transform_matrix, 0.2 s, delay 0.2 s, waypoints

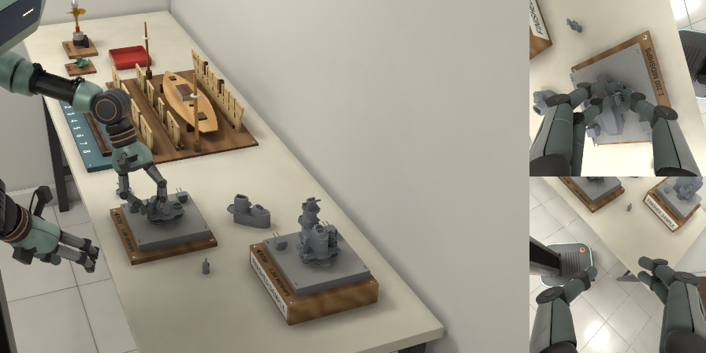R 299 -203 219, 25 56 -79, 97 -11 23, 57, tips 0 -38 145, 12 37 147, -12 37 147. L 280 183 85, 37 -17 -91, -92 -23 -32, 16, tips 0 15 147, 12 -25 146, -12 -10 146. Base. Camera 880 -1172 1041, -21 83 -52, 97 25 1
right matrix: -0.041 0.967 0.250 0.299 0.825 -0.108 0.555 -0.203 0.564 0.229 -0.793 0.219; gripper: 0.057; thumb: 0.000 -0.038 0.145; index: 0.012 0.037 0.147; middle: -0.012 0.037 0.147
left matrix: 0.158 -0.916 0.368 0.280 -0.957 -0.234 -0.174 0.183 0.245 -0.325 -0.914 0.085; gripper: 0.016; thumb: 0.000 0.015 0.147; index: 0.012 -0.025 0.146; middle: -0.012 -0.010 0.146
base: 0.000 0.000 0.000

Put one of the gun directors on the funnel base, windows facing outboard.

right matrix: -0.042 0.969 0.245 0.299 0.823 -0.106 0.558 -0.202 0.566 0.225 -0.793 0.219
left matrix: 0.159 -0.916 0.369 0.280 -0.956 -0.236 -0.172 0.183 0.245 -0.326 -0.913 0.085; gripper: 0.000; thumb: 0.000 0.004 0.139; middle: -0.012 -0.004 0.147
base: 0.000 0.000 -0.001
